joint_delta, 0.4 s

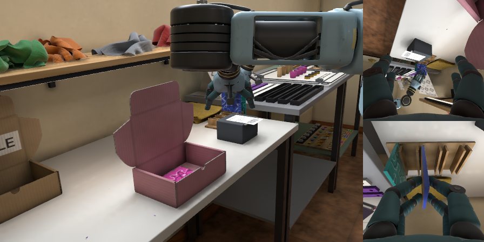R joints 94 46 -111 60 97 -48 -76, 680 -374 119, 46 3 -88, -1 100 3, 3, tips 19 -8 131, 19 11 131, -19 10 132, -19 -9 131. L joints 96 46 -100 119 79 -42 -70, 473 7 200, 33 -58 -74, 86 51 -2, 112, tips 18 65 131, 19 -65 131, -19 -65 131, -19 65 131. Torso joints 697. Base. Camera 10 807 428, 60 -74 -30, -79 -62 -5

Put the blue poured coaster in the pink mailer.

R557658570755591420495497t500513494i500481491m500479489r500519490 L488498504501496535465500t500501500i500500500m500500500r500500500 T501 B500500500
